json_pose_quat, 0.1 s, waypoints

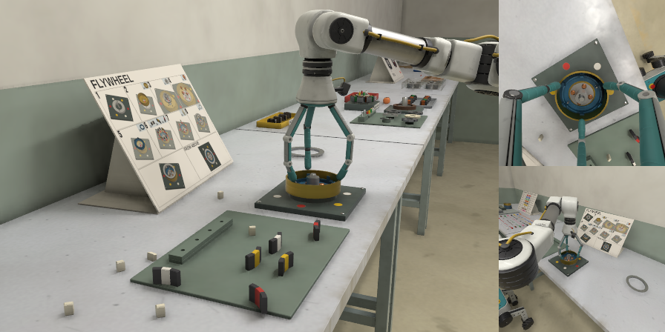R 511 -413 58, 0 0 -100, -50 86 0, 98, tips 0 -56 199, 48 28 199, -48 27 200. Base. Camera 207 598 356, 39 -88 -26, -91 -41 0
{"arm": {"position": [0.511, -0.413, 0.058], "rotation": [0.001, -0.261, 0.965, 0.001], "gripper": 0.098, "thumb": [0.000, -0.056, 0.199], "index": [0.048, 0.028, 0.199], "middle": [-0.048, 0.027, 0.200]}, "base": [0.000, 0.000, 0.000]}

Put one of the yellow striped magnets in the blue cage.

{"arm": {"position": [0.511, -0.414, 0.067], "rotation": [0.001, -0.257, 0.967, 0.000], "gripper": 0.099, "middle": [-0.048, 0.028, 0.200]}, "base": [0.000, 0.001, 0.000]}
